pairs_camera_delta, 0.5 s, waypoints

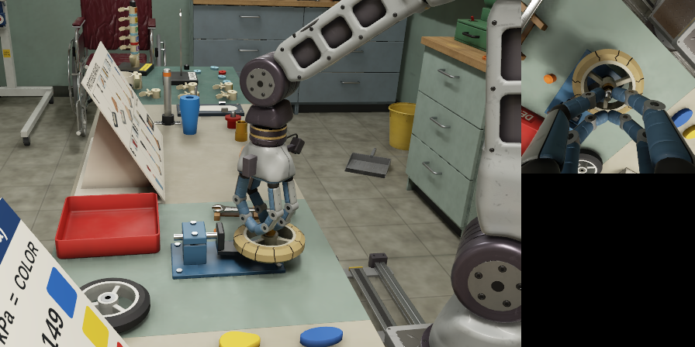R 5 85 977, -4 92 39, 77 28 -58, 8, tips 19 -12 146, 18 13 146, -18 5 144, -18 -7 144. Camera 551, 4 -92 -39

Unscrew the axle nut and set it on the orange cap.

position x=-4 y=-3 z=+5 rotation rx=-0.9 ry=+20.8 rz=+8.9 grip=+6 thumb thumb_x=+0 thumb_y=-4 thumb_z=+0 index index_x=+0 index_y=+4 index_z=+0 middle middle_x=+0 middle_y=+3 middle_z=+0 ring ring_x=+0 ring_y=-3 ring_z=+0
